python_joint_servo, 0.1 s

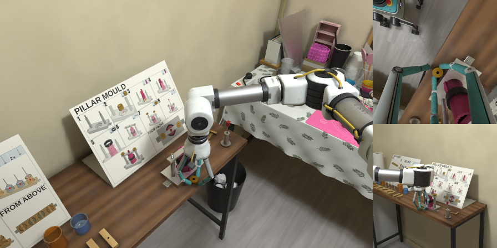R joints 78 64 -85 93 -97 82 -134, 520 -338 15, 0 0 -100, 96 -29 0, 30, tips 0 -20 199, 20 10 199, -19 9 199. Torso joints 339. Base. Camera 279 223 798, 34 -68 -65, -90 -45 0
arm.servo_j([1.369, 1.117, -1.490, 1.625, -1.699, 1.435, -2.335])
arm.gripper.move(0.030)
arm.move_thumb(0.000, -0.020, 0.199)
arm.move_index(0.020, 0.010, 0.199)
arm.move_middle(-0.019, 0.009, 0.199)
torso.move(0.339)
base.move(0.000, 0.000, 0.000)

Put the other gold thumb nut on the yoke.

arm.servo_j([1.366, 1.126, -1.490, 1.646, -1.701, 1.434, -2.324])
arm.gripper.move(0.034)
arm.move_thumb(0.000, -0.023, 0.200)
arm.move_index(0.020, 0.013, 0.200)
arm.move_middle(-0.020, 0.013, 0.199)
